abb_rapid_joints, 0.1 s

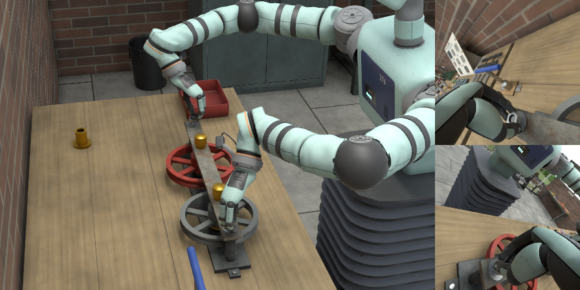R joints 81 59 -68 73 163 -113 -60, 512 -224 122, 0 0 -100, -62 78 0, 4, tips 18 33 102, 18 47 103, 3 52 104. L joints 93 60 -85 112 106 -125 172, 514 223 116, 1 0 -100, -55 -84 -1, 13, tips 12 -26 105, 18 -52 105, 3 -51 105. Torso joints 217. Base. Camera 760 1247 970, -18 -83 -53, -98 21 0
T_ROB_R: MoveAbsJ [81.3,58.9,-67.7,73.4,162.7,-112.5,-60.2], vmax, fine, tool0;
T_ROB_R: g_MoveTo 3.8;
T_ROB_R: Set_thumb [17.6,33.0,102.0];
T_ROB_R: Set_index [17.8,46.7,103.0];
T_ROB_R: Set_middle [3.1,52.0,103.8];
T_ROB_L: MoveAbsJ [92.9,59.6,-84.6,111.6,106.3,-124.7,172.3], vmax, fine, tool0;
T_ROB_L: g_MoveTo 13.2;
T_ROB_L: Set_thumb [11.7,-25.6,104.5];
T_ROB_L: Set_index [17.9,-51.8,105.3];
T_ROB_L: Set_middle [3.4,-51.1,104.8];
Set_torso [217.2];
Set_base [0.0,0.0,0.0];

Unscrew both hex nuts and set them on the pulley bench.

T_ROB_R: MoveAbsJ [81.4,58.4,-67.8,72.8,162.6,-112.5,-60.3], vmax, fine, tool0;
T_ROB_R: g_MoveTo 0.0;
T_ROB_R: Set_thumb [15.1,45.5,96.5];
T_ROB_R: Set_index [16.8,39.3,100.0];
T_ROB_R: Set_middle [4.1,47.1,102.4];
T_ROB_L: MoveAbsJ [92.9,59.5,-84.6,111.1,106.5,-124.8,171.7], vmax, fine, tool0;
T_ROB_L: g_MoveTo 0.0;
T_ROB_L: Set_thumb [15.6,-40.6,99.5];
T_ROB_L: Set_index [16.8,-43.3,101.7];
T_ROB_L: Set_middle [3.4,-47.9,103.4];
Set_base [0.2,0.2,0.0];
